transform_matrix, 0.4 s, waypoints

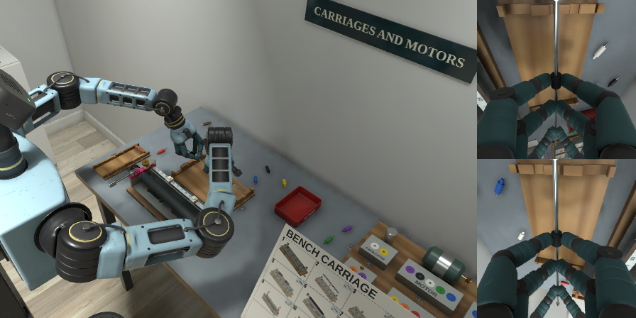R 597 -56 128, 24 29 -93, -97 0 -25, 6, tips 19 -11 130, 19 11 131, -19 5 130, -19 -5 130. L 596 62 128, 24 -29 -93, 97 1 25, 6, tips 19 10 130, 19 -12 131, -19 -6 130, -19 4 130. Base. Camera -55 -773 1039, 54 52 -66, 71 -70 3
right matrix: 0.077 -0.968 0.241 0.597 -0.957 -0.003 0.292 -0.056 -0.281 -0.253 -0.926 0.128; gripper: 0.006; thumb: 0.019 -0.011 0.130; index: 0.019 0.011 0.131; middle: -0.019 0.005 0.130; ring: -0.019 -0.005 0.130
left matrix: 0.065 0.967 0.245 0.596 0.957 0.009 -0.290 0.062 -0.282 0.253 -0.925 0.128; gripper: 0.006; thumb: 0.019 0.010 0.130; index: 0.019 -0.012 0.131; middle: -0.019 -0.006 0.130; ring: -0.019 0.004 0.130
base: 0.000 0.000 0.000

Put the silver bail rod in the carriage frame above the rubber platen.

right matrix: 0.125 -0.915 0.384 0.469 -0.956 -0.008 0.293 -0.058 -0.265 -0.403 -0.876 0.159; gripper: 0.000; thumb: 0.019 0.004 0.124; index: 0.019 -0.012 0.118; middle: -0.019 -0.015 0.118; ring: -0.019 0.015 0.118
left matrix: 0.113 0.916 0.386 0.468 0.957 0.004 -0.289 0.062 -0.266 0.402 -0.876 0.158; gripper: 0.000; thumb: 0.019 -0.005 0.123; index: 0.019 0.012 0.119; middle: -0.019 0.015 0.117; ring: -0.019 -0.017 0.117
